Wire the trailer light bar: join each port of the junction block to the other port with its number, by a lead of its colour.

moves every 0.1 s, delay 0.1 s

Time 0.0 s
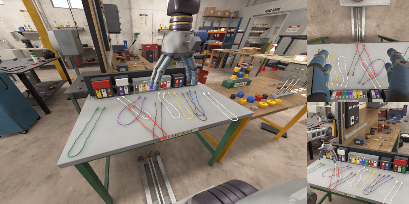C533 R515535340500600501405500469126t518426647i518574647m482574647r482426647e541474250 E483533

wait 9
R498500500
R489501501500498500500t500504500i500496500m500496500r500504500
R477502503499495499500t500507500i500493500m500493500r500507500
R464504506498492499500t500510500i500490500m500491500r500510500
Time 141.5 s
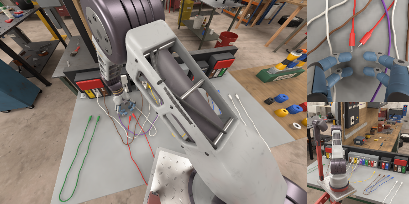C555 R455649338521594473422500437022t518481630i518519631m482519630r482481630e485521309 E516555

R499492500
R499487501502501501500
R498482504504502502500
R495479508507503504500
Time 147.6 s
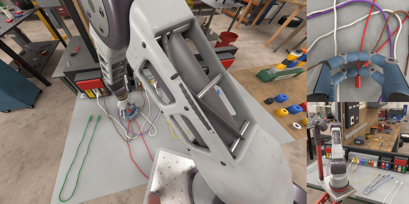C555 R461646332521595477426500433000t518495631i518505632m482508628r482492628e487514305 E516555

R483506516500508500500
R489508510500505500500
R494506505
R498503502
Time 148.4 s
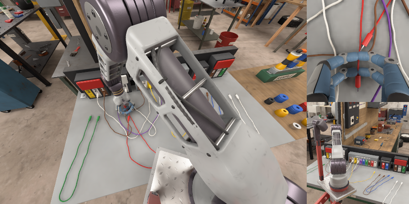C555 R454649338519595475420500440000t518495631i518505632m482508628r482492628e485520308 E516555

Rt501502495i500493492m500496497r500504497
Rt500490500i500508498m500507501r500493501
Rt500486501i500514500m500511502r500489502
Rm500512502r500488502
Rt500494500m500507502r500493502
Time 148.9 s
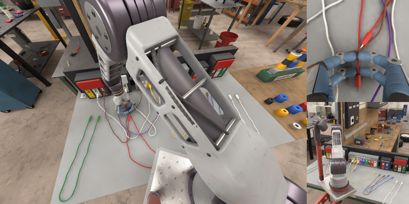C555 R454649338519595475420500440013t519484631i518514630m482515630r482485630e485520308 E516555

Rr500498501
hold
R500500500
hold
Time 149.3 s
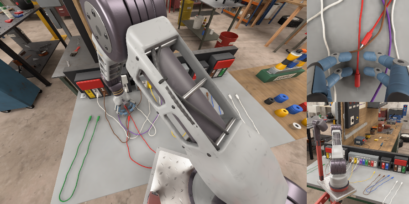C555 R454649338519595475420500440022t518481631i518519631m482520631r482481631e485520308 E516555

Rm500499500
R500500500
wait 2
R500497500
R500492500m500501500
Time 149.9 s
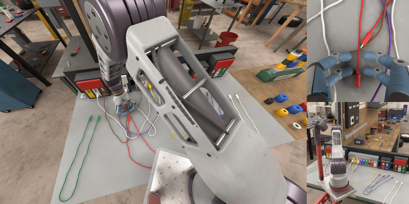C555 R454649338519595475420500440022t518481631i518519631m482519631r482481631e485519308 E516555

R499486502501500501500
R497482504503500502500
R495480508506501504500
R491479513510501507500
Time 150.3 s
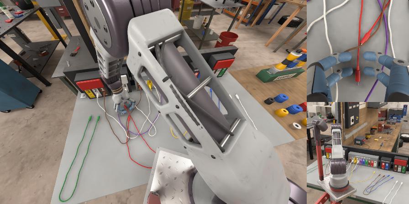C555 R453643339517596478420500440022t518481631i518519631m482520631r482481631e488514305 E516555

R488481518512501509500
R485484520513500510500
R486489519512500509500
R488492516510500507500
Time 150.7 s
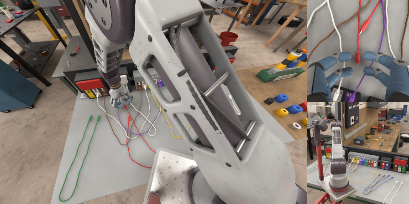C555 R448636346505600494419500441022t518481631i518519631m482520631r482481631e491507302 E516555

R491495512507500505500
hold
hold
hold
